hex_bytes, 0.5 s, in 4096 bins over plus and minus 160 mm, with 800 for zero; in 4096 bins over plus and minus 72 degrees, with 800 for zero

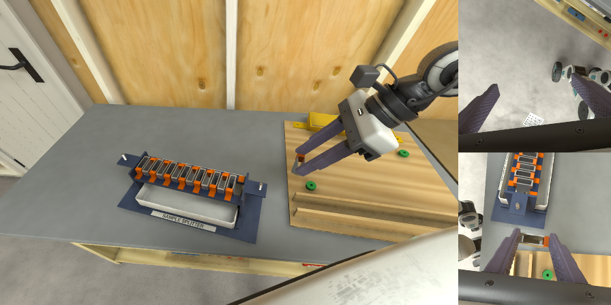R 172 334 272, -48 87 11, 23 0 97, 51. L -462 304 -106, 0 100 0, 83 0 56, 128. Base. Head -17 48. Camera 540, 0 75 66, 100 0 0

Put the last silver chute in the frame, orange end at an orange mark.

CFD64EA577EF80881BAD9800800800800800800000800800800800800
